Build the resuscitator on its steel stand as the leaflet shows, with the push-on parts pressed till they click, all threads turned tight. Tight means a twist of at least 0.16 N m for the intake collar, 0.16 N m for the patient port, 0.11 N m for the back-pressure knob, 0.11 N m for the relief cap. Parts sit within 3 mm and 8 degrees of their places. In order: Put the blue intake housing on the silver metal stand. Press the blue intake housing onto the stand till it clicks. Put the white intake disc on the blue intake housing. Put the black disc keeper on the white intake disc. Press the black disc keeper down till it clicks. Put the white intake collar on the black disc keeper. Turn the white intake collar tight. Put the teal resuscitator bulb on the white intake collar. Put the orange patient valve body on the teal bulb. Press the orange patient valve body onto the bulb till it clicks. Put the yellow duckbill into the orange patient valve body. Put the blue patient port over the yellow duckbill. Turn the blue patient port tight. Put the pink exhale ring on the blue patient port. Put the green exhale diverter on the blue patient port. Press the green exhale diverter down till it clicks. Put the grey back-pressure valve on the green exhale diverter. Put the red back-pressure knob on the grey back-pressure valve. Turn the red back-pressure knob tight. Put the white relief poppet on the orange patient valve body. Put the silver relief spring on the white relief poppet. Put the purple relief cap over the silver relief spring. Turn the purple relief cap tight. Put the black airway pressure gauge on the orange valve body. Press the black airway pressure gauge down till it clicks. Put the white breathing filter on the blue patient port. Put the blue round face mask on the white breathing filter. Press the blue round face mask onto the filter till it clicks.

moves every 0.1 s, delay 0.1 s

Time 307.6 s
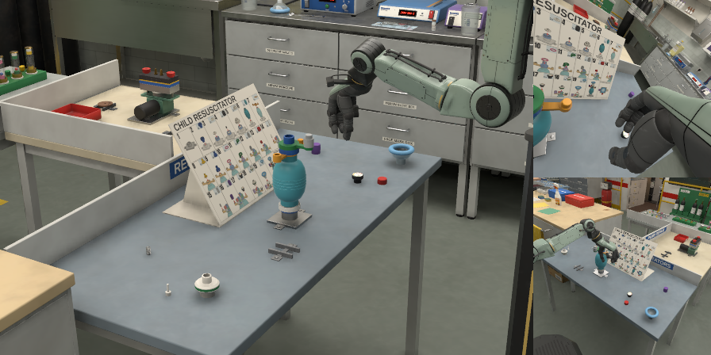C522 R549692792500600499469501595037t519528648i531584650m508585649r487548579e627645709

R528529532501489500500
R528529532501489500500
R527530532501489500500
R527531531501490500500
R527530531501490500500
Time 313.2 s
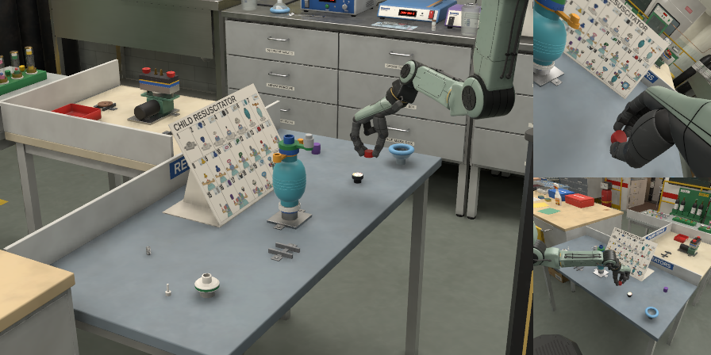C522 R566710811500600501413500548019t520536648i530574650m507575650r486552567e623644719

R473467469498473501500
R472467469498473501500
R471468469499473500500
R471469468499473500500
R471470467499473501500
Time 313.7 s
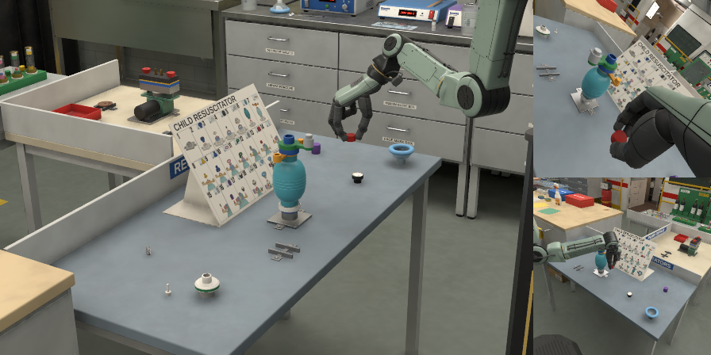C522 R551692794501600501400501501019t520536648i530574650m508575650r486552567e620644722

R471471466498474501500
R470471466498476500500
R469472466499478500500
R469475466499480500500t500513496
R470479466499482500500
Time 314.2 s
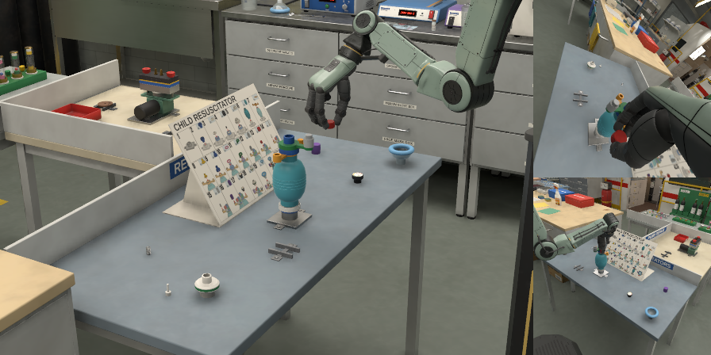C522 R535676775500600501410501456019t520536648i530574650m508575650r486552567e611642728

R473489469499487501500
R478500475499491501500
R487510486
R495515496
R499510500
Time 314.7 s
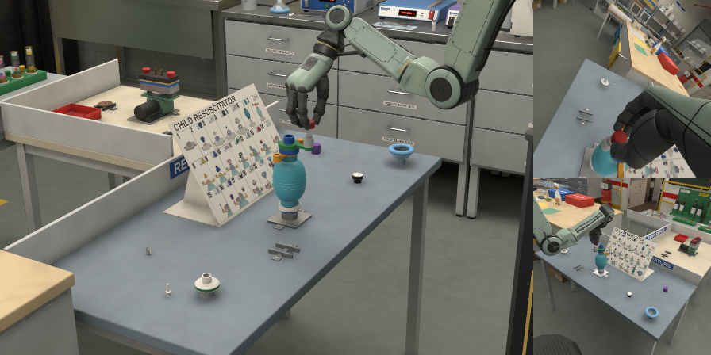C522 R523672761500600501422501437019t519536648i530573650m508575650r486552567e604640729

R500503500
hold
hold
R501501500
R501502500
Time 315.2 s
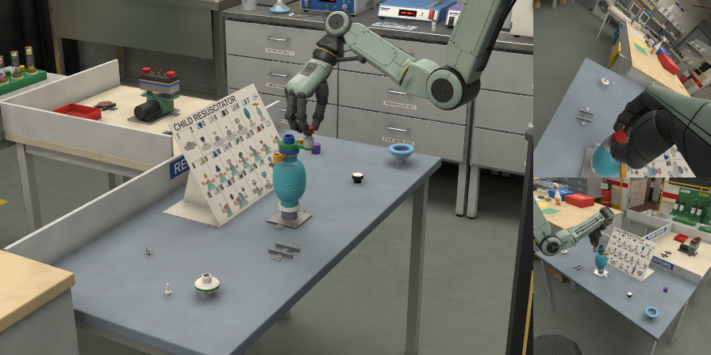C522 R522675761500600500422500437019t519536648i530573650m508575650r486552567e605641729

R501503499
R500504499
R500505500
R500504500
R500502500
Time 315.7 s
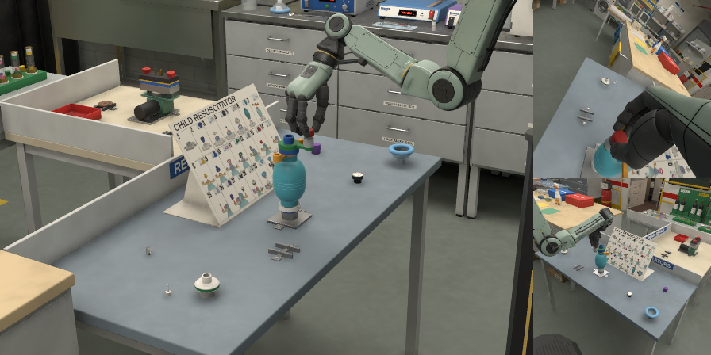C522 R523677761500600500422500437019t519536648i530573650m508575650r486552567e605641728

R500501500
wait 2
Rt502519494i499490496m500491496
Rt502521494m500490496
R500501500500510500500t502522493i498489496m500489496
R500501500500527500500
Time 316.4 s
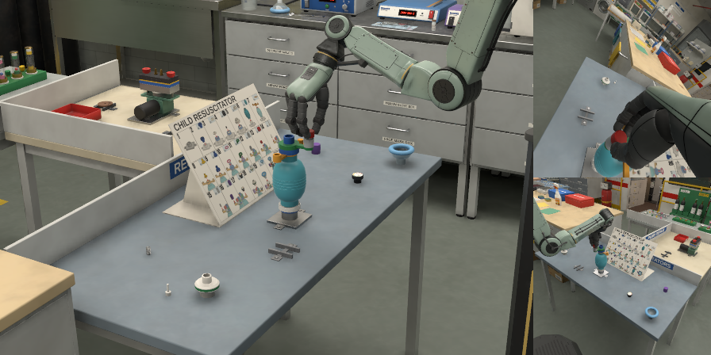C522 R523678761500600500422500437018t519536648i531573649m508574649r486552567e605641728

R500501499500538500500
R500501499500540500500
R500501500500539500500
R499501500500535500500
R499501500501532500500
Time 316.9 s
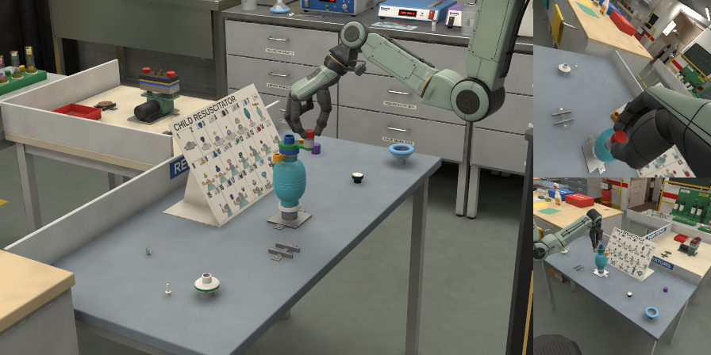C522 R523678761500600499400500496018t519536648i530573649m508575649r486552567e617644716

R500501500501531500500
R500501500500531500500
R500500500500531500500
R499500500501530500500t504522493
R499501500501530500500
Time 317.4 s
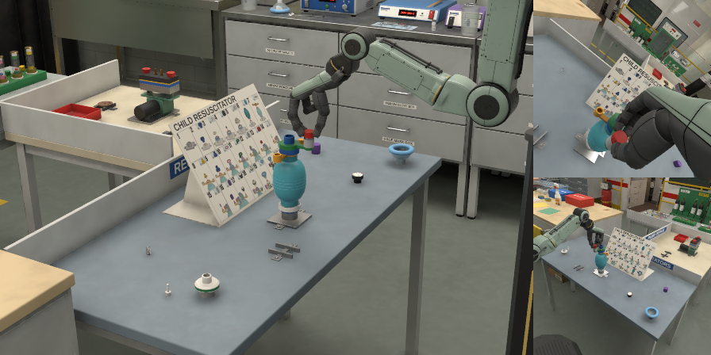C522 R522678761500600499416501554018t519536648i530573649m508575649r486552567e623645711

R500501500500531500500
R500501500500531500500
R499501500500533499500
R499501500500535499500
R499500500500537500500
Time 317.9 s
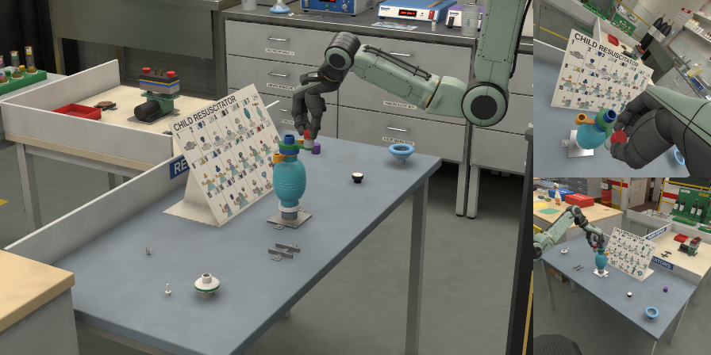C522 R522678761500600500461500592018t519536648i530573649m508574649r486552567e618644712

R499501500499541500500
R499501500499538499500t502514496i499493498m500493497
R499500500500521499500t501503499i500498499m500498499
R499500500500506499500t500499500i500501500m500501500
hold
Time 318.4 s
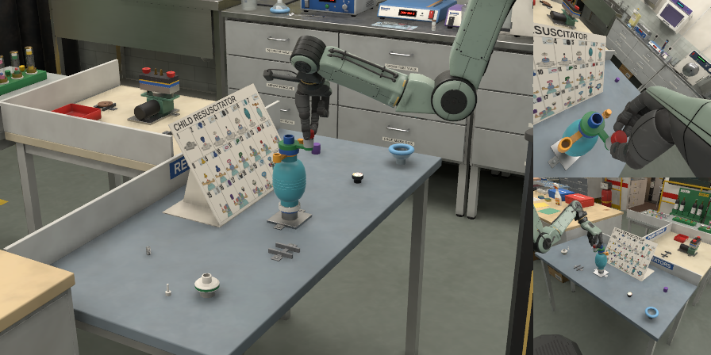C522 R522678761499600501523499597019t519535648i531573649m508575649r486552567e602642714

Rt500499500i500501500m500501500
Ri500501500m500501500
Rt500497500i500504500m500504500
Rt501496500i499505500m500504500
Rt501497500i500503500
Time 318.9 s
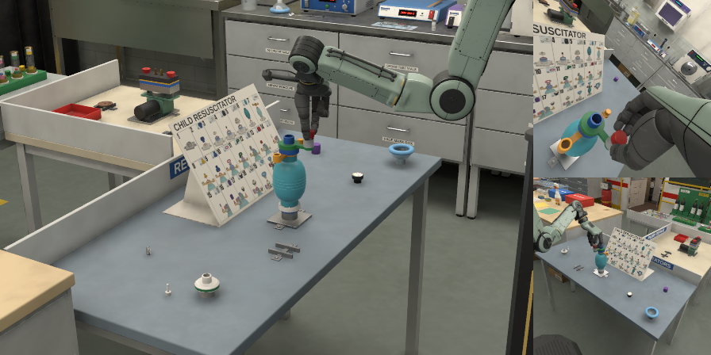C522 R522678761500600500523500597024t519533648i531576649m508577650r486552567e601642714

R501500500t500499500i500503500m500502500r500498504
Rr500499506
Ri500502500r500499506
Rr500499507
hold
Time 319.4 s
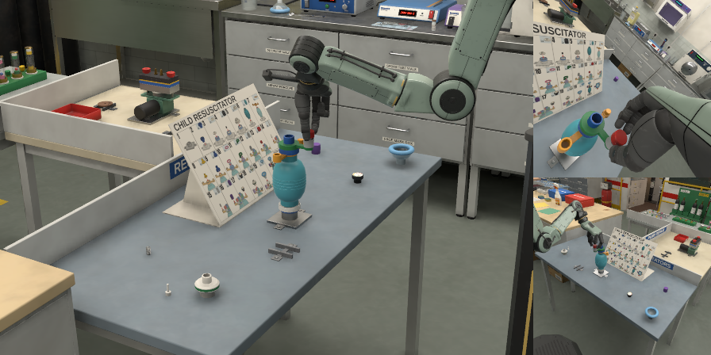C522 R522678761500600500523500597031t519530648i531580649m508581650r486551573e601642714

Rr501498505
R500500500500495500500
R500500500500478500500
R501500499500463500500r500500501
R502499499500460501500
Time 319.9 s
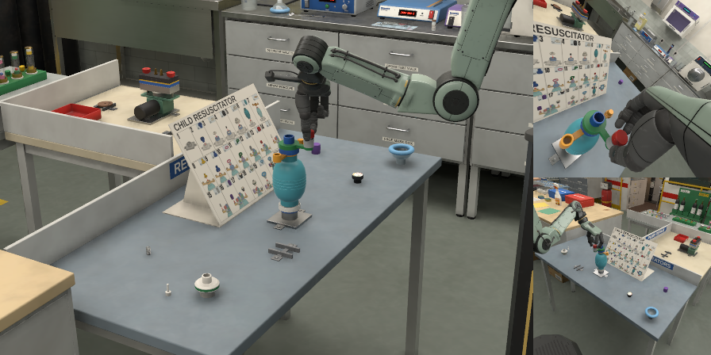C522 R522678761500600500509500600031t519530648i530581649m508581650r487548579e605643713

R502499500500463501500
R501499500500465501500
R499499500500466501500
R499500500500468501500
R501500500500470501500
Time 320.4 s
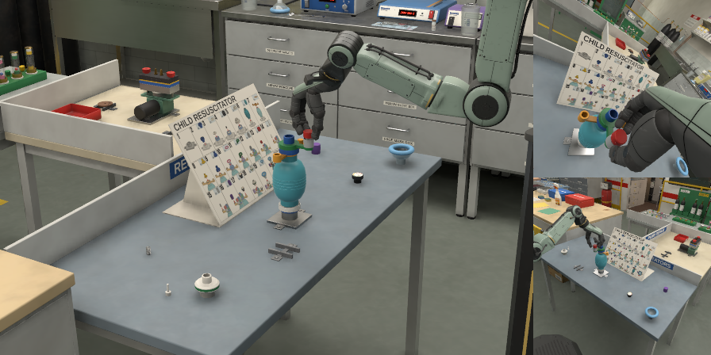C522 R522678761500600500442500581031t519530648i530581649m508581650r487549580e621645711

R501499501500470501500
R501499501500470500500
R501500501500470500500
R500500501500470500500
R500500501500469500500
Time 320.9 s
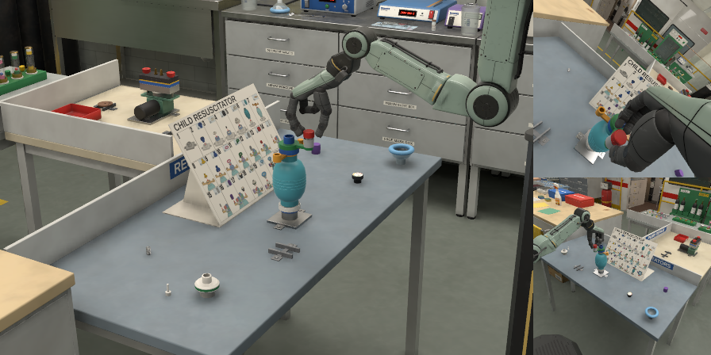C522 R523678761500600500405500531031t519530648i530581649m508581650r487549580e622645712

R500499501500468501500
R501500501499466500500
R500500501499464499500
R499499501500461500500m500499500
R499499501500458500500i500501500
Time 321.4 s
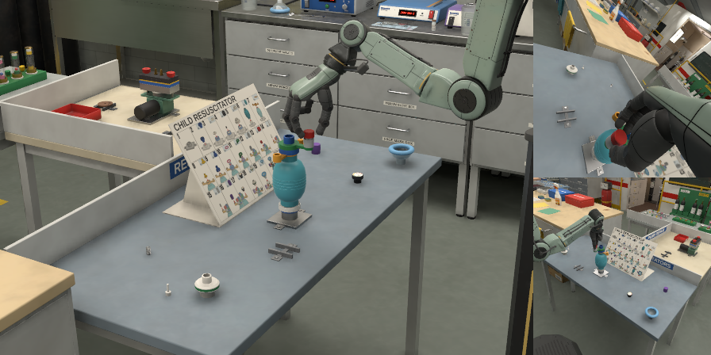C522 R523678761500600500404500474031t519530648i530581649m508581650r487549580e614643720

R500500501500457499500t500499500m500500501
R500500501499469499500t500502500i500498500m500499500
R500499501499487499500t501507499m500496499r500500499
Rt502516497i499493499m500492497r500500496
Rt500500501i500500501m500499500r500500501
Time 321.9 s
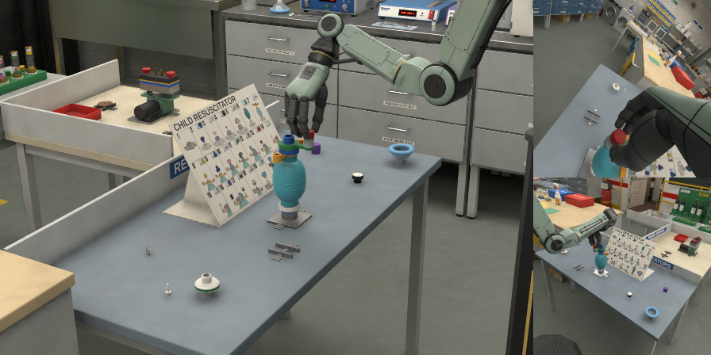C522 R522677762499600500435499424028t519532648i530580650m508580650r487549580e601639732

Rt499495501r500500501
Rt500503499i500498499m500498499r500500501
Rt501516496i499491498m499492498r500500496
Rt502523493i499489496m499489496
Rt502519494i499490497
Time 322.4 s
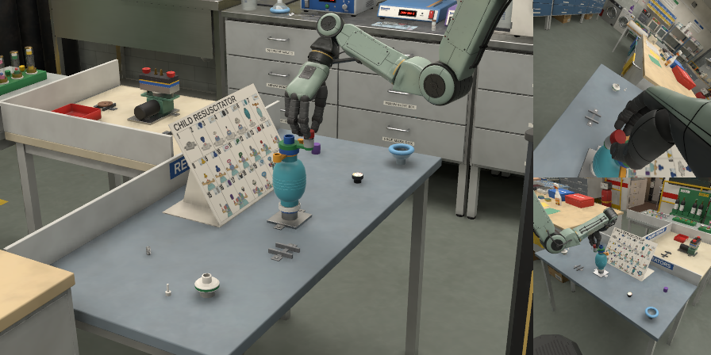C522 R523677762500600500435500424021t520537648i530577649m508577649r487549578e601639732

Rt502519494i499490497m500489496r500500497
R500500499500513500500r500500497
R500500499500532500500r500500497
R501500499500542500500r500501497
R501500499500542500500
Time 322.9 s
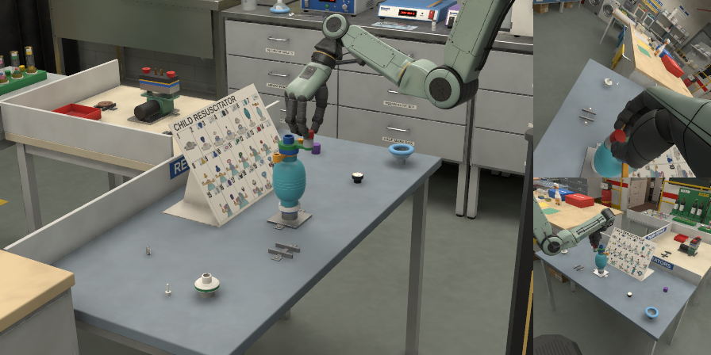C522 R522677761500600500420500440019t520538648i531576649m508575649r487549573e606641728

R500500499501540500500r500501497
R500500499501537500500
R500500499501534501500r500501497
R500500500501533501500
R500500499500532500500
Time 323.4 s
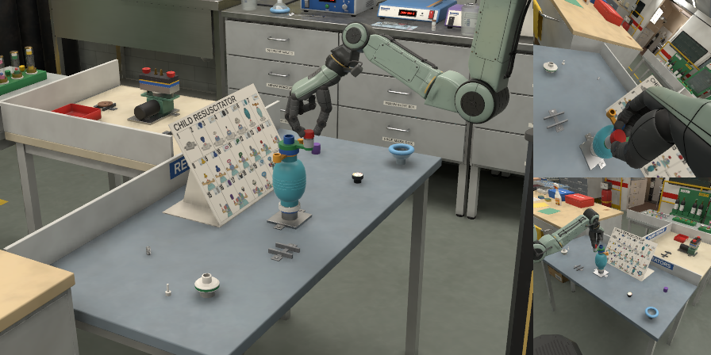C522 R523677761500600500400500509019t520538648i531576649m508575649r487550569e619644714

R500500499500531500500r500501499
R499500500501530500500
R500500499501530500500
R500500499500530500500
R499500500500530500500
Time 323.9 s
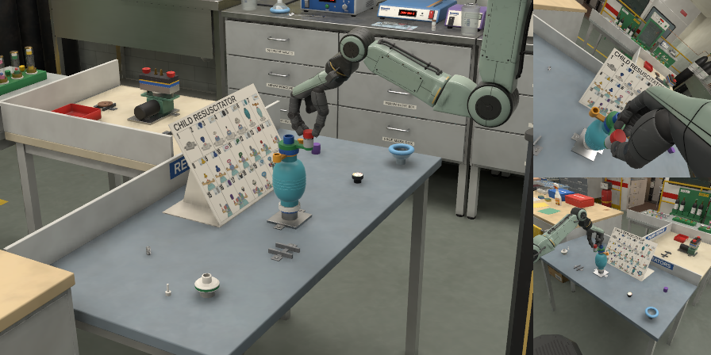C522 R523677761500600500423500564019t520538648i531576649m508575649r487551567e624645710

R499500500500531500500
R499501500500533500500
R499501499500535499500
R499500499500537499500
R498501500500540499500
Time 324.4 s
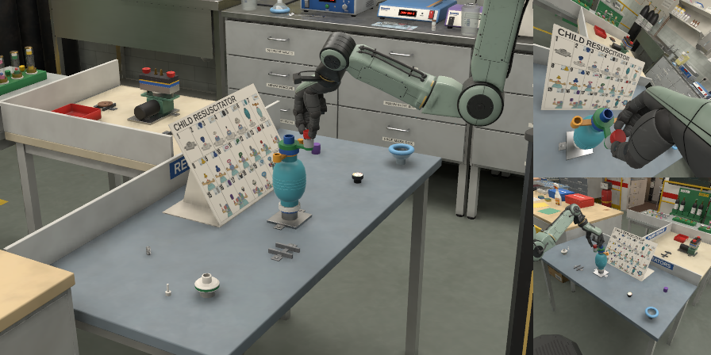C522 R523677761499600500474500597019t520538648i531576649m508575649r487551567e615644712

R498500500500537499500
R499500500500522499500
hold
hold
hold
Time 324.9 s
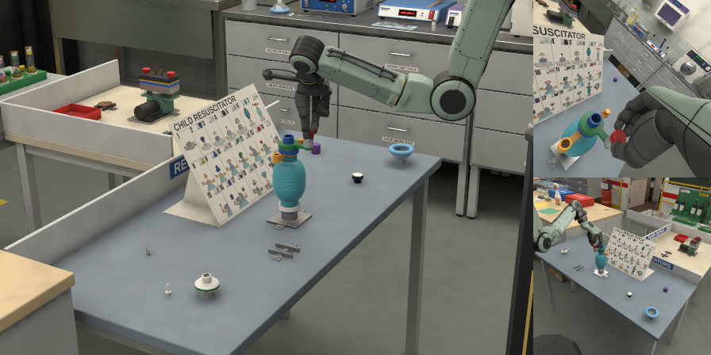C522 R522677761500600501524499597019t520538648i531576649m508575649r487551567e601642714

hold
hold
Rt501513497i499494499m500493498
Rt500503500i500499500m500498500
Rt500499500i500501500m500501500
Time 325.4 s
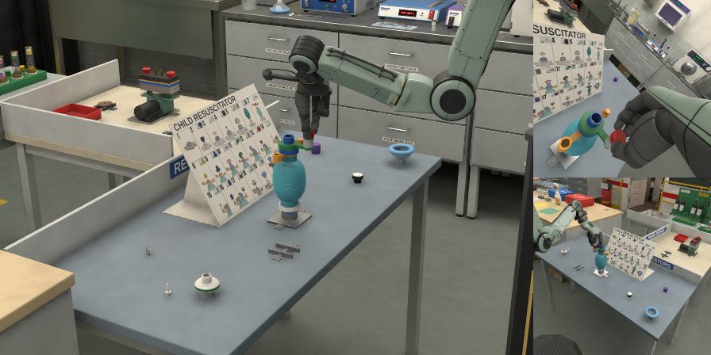C522 R522677761500600501523499597019t520538648i531576649m508575649r487551567e601642714

hold
Rt500500499i500501499m500501499
Ri500501500
R500500500499495500500t500499500i500502500m500501500
R501500500499478500500t500498500i500502500m500502500
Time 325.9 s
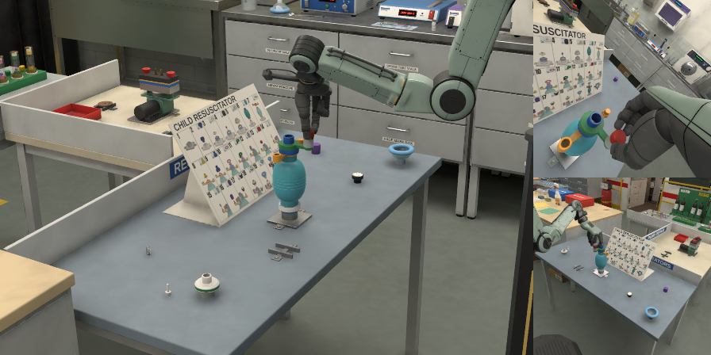C522 R522678761500600500523500597023t519535648i531578649m508577649r487551567e601642714

R501500500500463500500m500502500
R502500500500460501500i500499500m500502500
R502499500500462501500i500499500r500499501
R500499500501464501500t500498501i500501501m500502501r500498506
R499500501501467501500
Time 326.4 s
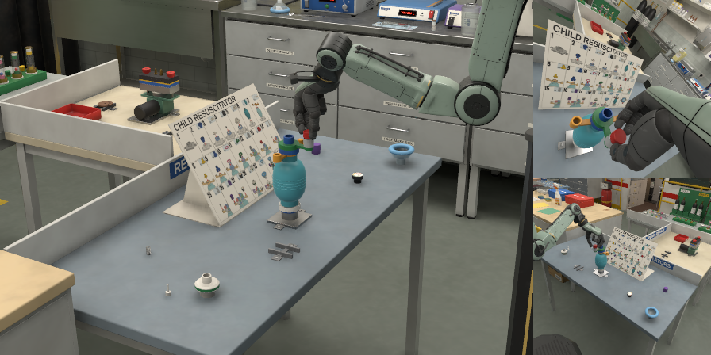C522 R523678760501600499465501594026t519534648i531579649m508580649r487551567e616644712

R500500501500469501500r500499506
R501500500500470501500t500499500i500501500r500499506
R501499500500470501500r500499506
R501500501500470500500
R500500501500470500500
